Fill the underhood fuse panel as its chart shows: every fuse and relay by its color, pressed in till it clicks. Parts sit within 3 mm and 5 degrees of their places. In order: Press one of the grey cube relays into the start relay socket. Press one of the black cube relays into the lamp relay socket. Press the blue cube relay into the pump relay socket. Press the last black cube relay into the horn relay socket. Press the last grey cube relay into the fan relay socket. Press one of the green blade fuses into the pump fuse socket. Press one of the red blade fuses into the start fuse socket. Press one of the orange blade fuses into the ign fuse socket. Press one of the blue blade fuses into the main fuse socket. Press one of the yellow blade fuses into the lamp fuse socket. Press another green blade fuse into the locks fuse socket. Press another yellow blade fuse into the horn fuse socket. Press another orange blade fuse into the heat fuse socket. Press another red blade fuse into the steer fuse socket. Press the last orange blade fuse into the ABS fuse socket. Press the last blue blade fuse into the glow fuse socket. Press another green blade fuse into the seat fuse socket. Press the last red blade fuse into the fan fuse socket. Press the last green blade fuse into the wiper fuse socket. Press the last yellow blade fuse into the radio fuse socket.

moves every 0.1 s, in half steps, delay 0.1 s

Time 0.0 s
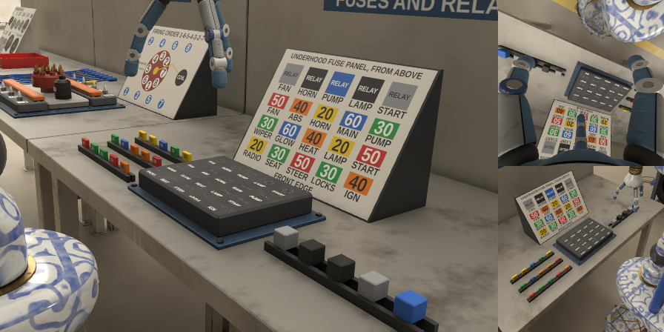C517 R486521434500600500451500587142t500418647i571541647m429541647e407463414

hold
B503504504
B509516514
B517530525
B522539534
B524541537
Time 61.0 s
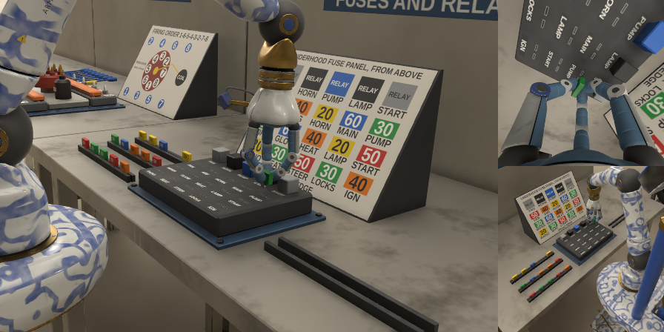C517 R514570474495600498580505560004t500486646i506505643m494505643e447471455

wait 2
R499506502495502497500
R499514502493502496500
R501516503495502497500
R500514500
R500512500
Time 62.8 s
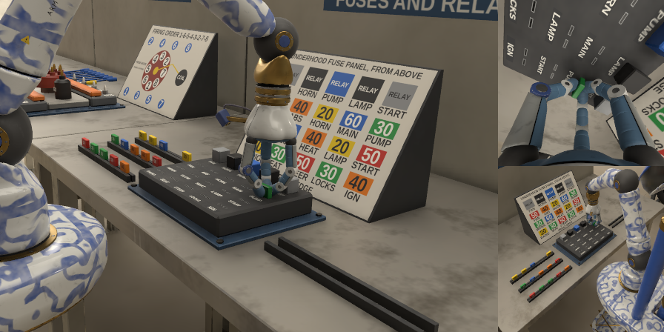C517 R514577474498600494581505559003t500487645i505506643m495506643e449472457

R502498501
R500496500
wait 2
R502498501t500512494i488492492m512492492
R502500501t500501500i499500500m501500500
Rt500499500i501501500m499501500
Rt500499500i501501500m499501500
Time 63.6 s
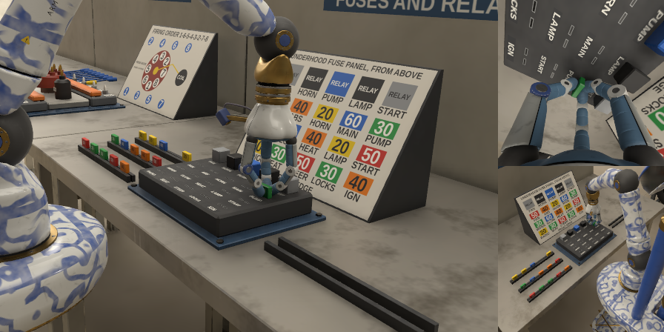C517 R514577475498600495581505559008t500484646i507507644m493507644e448472457

Rt500499499i501501499m499501499
R500500500t500498499i502501499m498501499
R500496500t500493500i508504501m491504501
R500490500t500491501i510504503m490504503
R500474500t500494501i510503503m490503503
R495462504t500499501
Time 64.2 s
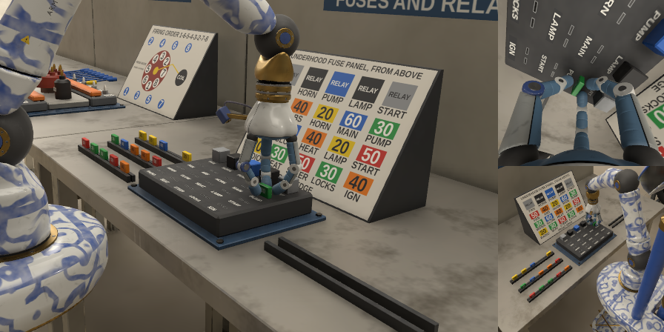C517 R514574475498600495581505559026t500476646i516511645m484511646e447472457

R477458523i504501501m496501501
R457462546t500501500
R443476563502500501500
R437490569503500499500
R436498570
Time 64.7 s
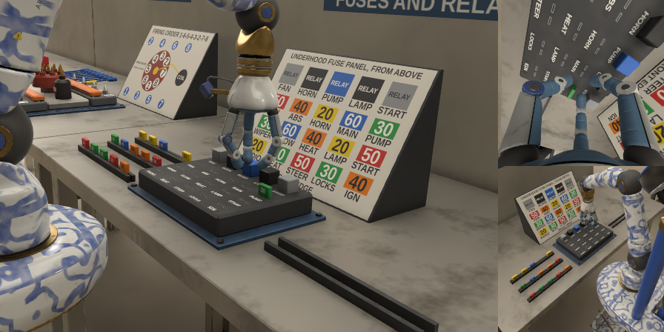C517 R503566487498600495581504559030t500477646i520512646m480512646e438468457

R435500572
R435500572502498501500
R435500572
R435500572503500499500
R435500572
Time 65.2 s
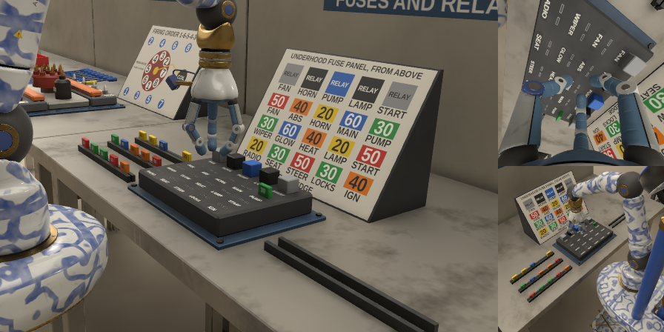C517 R485566506499600496581503559030t500477646i520512646m480512646e432467459

R436500570503500499500
R436500570
R435500572
R437502573504498501500
R438508571
